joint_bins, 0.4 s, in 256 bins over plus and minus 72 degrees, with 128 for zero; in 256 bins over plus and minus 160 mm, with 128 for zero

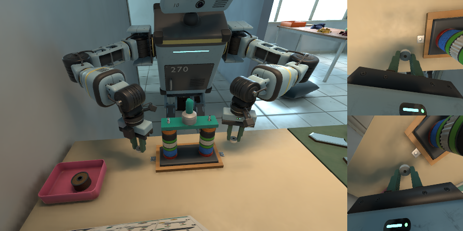R joints 116 43 -94 96 86 -84 -97, 541 -236 71, 0 -1 -100, 50 86 -1, 27. L joints 112 33 -89 101 82 -88 52, 508 134 66, 1 0 -100, -28 -96 -1, 27. Torso joints 362. Base. Camera 996 -117 511, -83 3 -56, 5 100 -2

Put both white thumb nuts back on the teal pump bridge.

142 130 135 133 140 113 84 42 142 123 136 125 142 115 156 42 127 128 128 128
